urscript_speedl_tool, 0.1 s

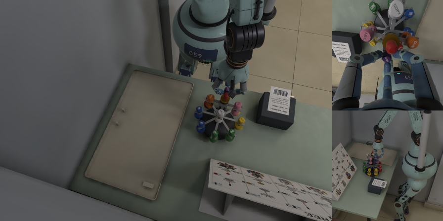R 164 697 429, 0 100 1, -76 -1 65, 28, tips 0 -23 146, 19 11 146, -19 11 146. Base. Camera 1677, -6 89 45, 100 7 0

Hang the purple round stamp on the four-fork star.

speedl(in_tool([-0.002, 0.005, -0.025, 0.00, 0.00, 0.00]), a=5)
rq_move(203)
set_thumb([0.000, 0.000, 0.000])
set_index([0.000, 0.000, 0.000])
set_middle([0.000, 0.000, 0.000])
set_base([0.000, 0.000, 0.00])
